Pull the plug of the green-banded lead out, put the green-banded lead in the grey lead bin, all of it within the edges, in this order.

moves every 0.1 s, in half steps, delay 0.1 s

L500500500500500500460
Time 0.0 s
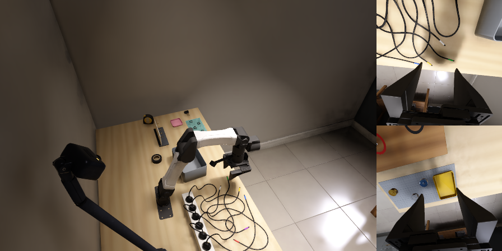C541 R576754302500600500477500597075 L542754446500600500477500597075

L482496483501508497460
L455492454499520494466
L434488431499530489500
L428488421498534488500
L426490417500536487500
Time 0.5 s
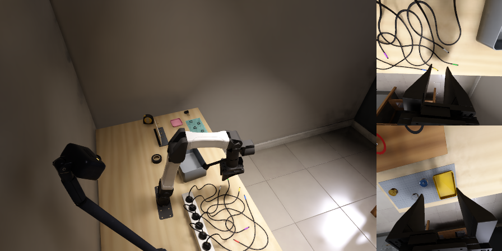C541 R576754302500600500477500597075 L532752436506600498493502600032

L426492417500536487500
L424496418498536488500
L424498418498538488500
L427500419498538488500
L427502419500536487500
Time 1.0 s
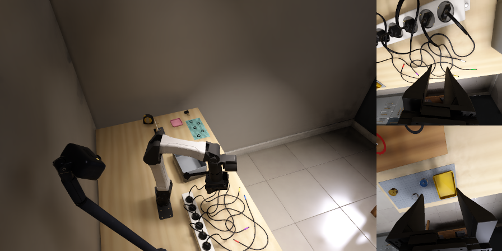C541 R576754302500600500477500597075 L515751416515599494523503597032

L427504419500536487500
L428506421500536487500
L443508440499528489500
L466510466
L486508487
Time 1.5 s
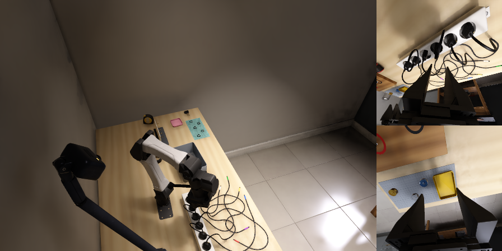C541 R576754302500600500477500597075 L501752401522597488545501589032

hold
hold
L500504500500500500500
L502530495
L505556488498500501500
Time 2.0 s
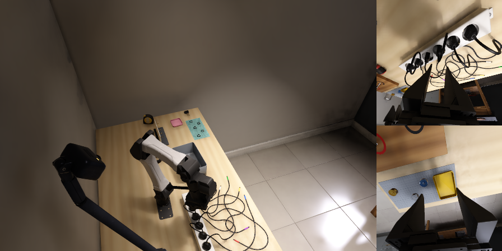C541 R576754302500600500477500597075 L500754400522597488546501589032

L504570491
L503570496
L500560500
L500548500
L498528501
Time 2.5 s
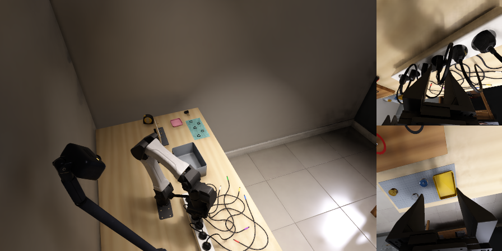C541 R576754302500600500477500597075 L501768399522597487546501589032

L495514503
hold
L491504505502500504468
hold
hold
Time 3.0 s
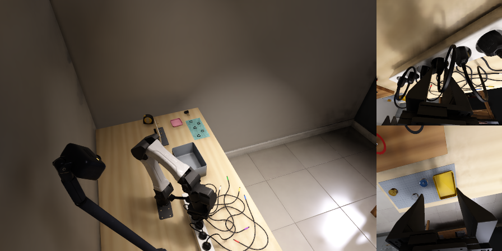C541 R576754302500600500477500597075 L501771398523596487546501589016

hold
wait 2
L493492504
L492478502
L490460503
L490444503502500504500
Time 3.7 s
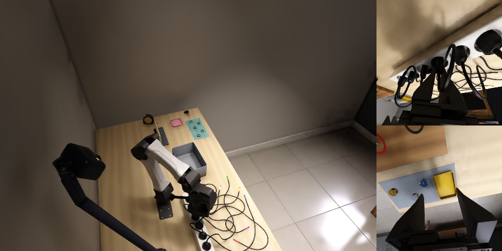C541 R576754302500600500477500597075 L501769398523596487546501589013

L490428503
L493420504
L495442503
L496472500
hold
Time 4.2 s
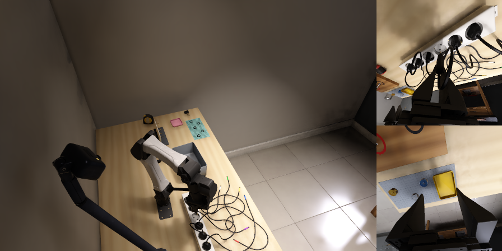C541 R576754302500600500477500597075 L500754399522597488546501589013

hold
L500494500499500498500
L505464497491496484500
L512430496486490469500
L522410495482488462500
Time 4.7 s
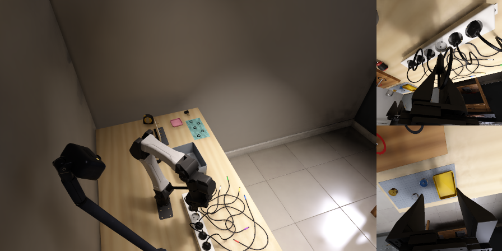C541 R576754302500600500477500597075 L501747398531594484544501590013

L531404495484488461500
L539400493484488461500
L545400494485488463500
L554398494485486460500
L560396493487486459500
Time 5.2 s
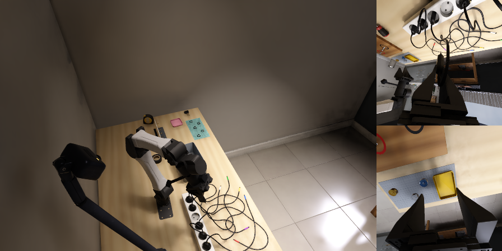C541 R576754302500600500477500597075 L511725397560577477535501594013

L564396493487486459500
L568392491487488459500
L569390493489488458500
L570388494489486458500
L568390495491486457500
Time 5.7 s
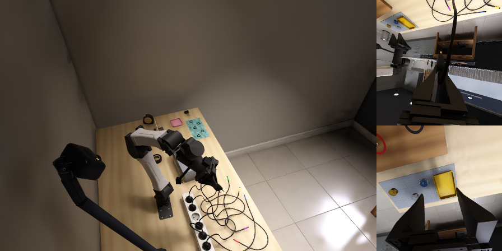C541 R576754302500600500477500597075 L524703395581554478526500596013

L565390495491486457500
L558388494492486456500
L549386494492486456500
L534388495493486458500
L518390499493486458500
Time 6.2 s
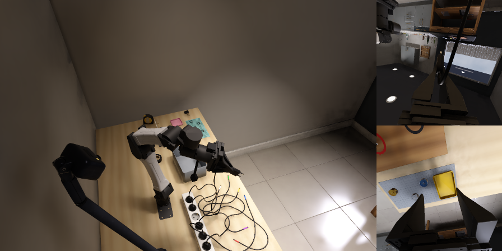C541 R576754302500600500477500597075 L538678394596523485516500599013

L502390504495486457500
L489386508497486456500
L481382515497486456500
L475382518497484456500
L475380525499484455500
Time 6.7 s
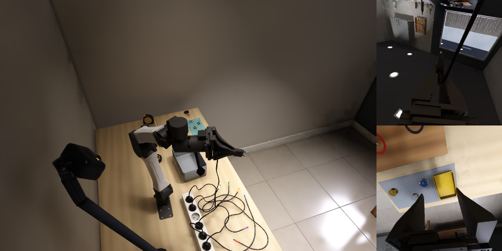C541 R576754302500600500477500597075 L536650396599487497503499600013

L473380530499484455500
L474378537500484454500
L476380540500484454500
L476386549503484455500
L475390554505482459500
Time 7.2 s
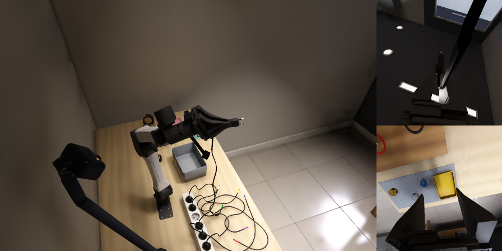C541 R576754302500600500477500597075 L531624404588454509490500600013

L471394565506478460500
L467404570506474465500
L465428578506470474500
L460452587506464481500
L459474597503458489500
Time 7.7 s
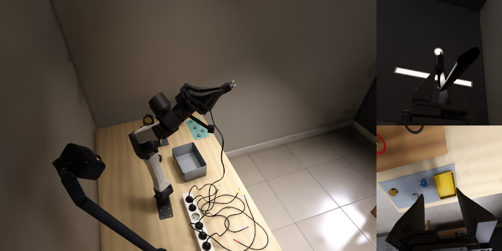C541 R576754302500600500477500597075 L525606419573435522471500596013

L457486605502452495500
L454492609501448497500
L450496611499446498500
L451498608500446500500
L454498604499448498500
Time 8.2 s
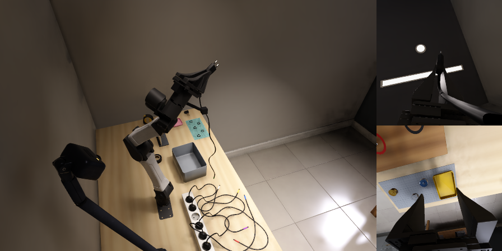C541 R576754302500600500477500597075 L515604444557433547436500576013

L458486595504450495500
L461470584510456493500
L465448575518462488500
L470434566523468488500
L476430556526474489500
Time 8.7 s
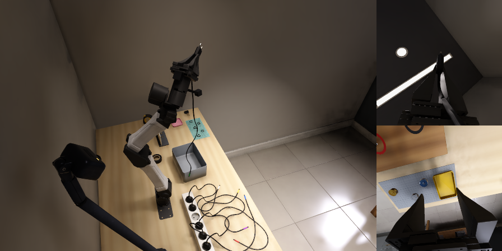C541 R576754302500600500477500597075 L506597464531426559412500547013

L479436550522478490500
L484472543510482497500
L488514536496486502500
L492558532480490506500
L495590528467492511500
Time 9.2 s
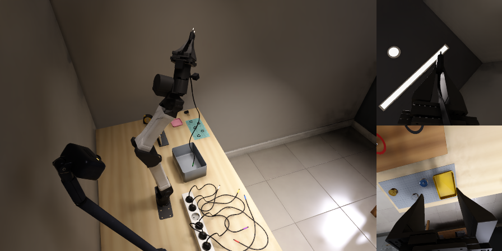C541 R576754302500600500477500597075 L501591475519420557405500532013

L491604525461492512500
L484608525458492511500
L473608535460494510500
L461610546460496510500
L452610551460498510500
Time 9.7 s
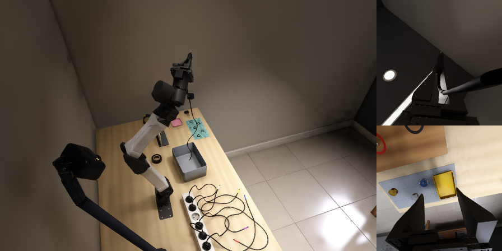C541 R576754302500600500477500597075 L497617484522447582403500526013

L450612552460500510500
L458610541459500508500
L472600529463502506500
L484564513475502504500
L494530506
